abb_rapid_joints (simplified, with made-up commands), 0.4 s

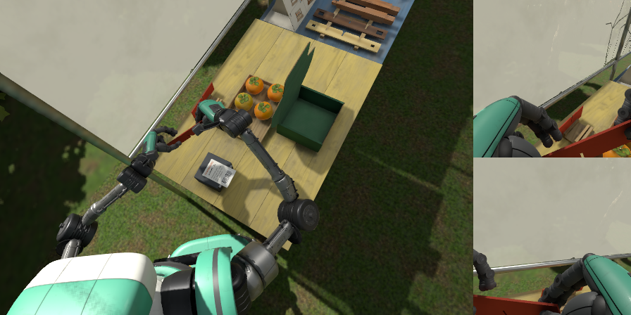R joints 50 51 -18 109 72 -74 29, 549 -196 1070, 6 45 -89, 97 19 17, 0, tips 15 39 124, 24 51 126, 7 52 125, -10 43 56, -22 41 51. L joints 59 16 -55 115 14 -82 97, 525 -95 1043, 31 -62 -72, -94 -30 -14, 25, tips 15 -27 124, 23 -66 125, 7 -66 125, -10 -40 66, -21 -39 60. Torso joints 241. Base. Camera 132 -318 1809, 34 3 -94, -17 -98 -10
T_ROB_R: MoveAbsJ [49.5,50.6,-18.0,109.1,72.1,-73.9,28.9], v10, fine, tool0;
T_ROB_R: g_MoveTo 0.0;
T_ROB_R: Set_thumb [15.3,38.5,124.3];
T_ROB_R: Set_index [23.8,51.3,125.5];
T_ROB_R: Set_middle [6.6,51.6,125.5];
T_ROB_R: Set_ring [-10.1,43.3,55.8];
T_ROB_R: Set_little [-21.8,41.5,50.7];
T_ROB_L: MoveAbsJ [59.3,16.3,-54.8,115.1,13.6,-82.2,97.1], v10, fine, tool0;
T_ROB_L: g_MoveTo 24.6;
T_ROB_L: Set_thumb [15.2,-26.6,124.4];
T_ROB_L: Set_index [23.5,-66.1,125.4];
T_ROB_L: Set_middle [6.7,-66.3,125.2];
T_ROB_L: Set_ring [-9.9,-40.0,65.8];
T_ROB_L: Set_little [-21.0,-39.1,59.7];
Set_torso [241.2];
Set_base [0.0,0.0,0.0];

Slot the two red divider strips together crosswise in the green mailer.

T_ROB_R: g_MoveTo 0.4;
T_ROB_R: Set_thumb [17.1,55.1,117.8];
T_ROB_R: Set_index [21.5,43.0,122.2];
T_ROB_R: Set_middle [5.2,43.9,121.1];
T_ROB_R: Set_ring [-10.2,43.6,55.6];
T_ROB_R: Set_little [-21.2,41.0,51.5];
T_ROB_L: MoveAbsJ [58.7,15.0,-56.1,112.8,11.8,-80.4,97.6], v50, fine, tool0;
T_ROB_L: g_MoveTo 11.9;
T_ROB_L: Set_thumb [15.3,-32.8,124.4];
T_ROB_L: Set_index [23.5,-58.3,125.4];
T_ROB_L: Set_middle [6.7,-58.4,125.3];
T_ROB_L: Set_ring [-9.9,-40.1,65.8];
T_ROB_L: Set_little [-21.4,-39.6,59.1];
Set_base [-0.2,0.0,0.0];
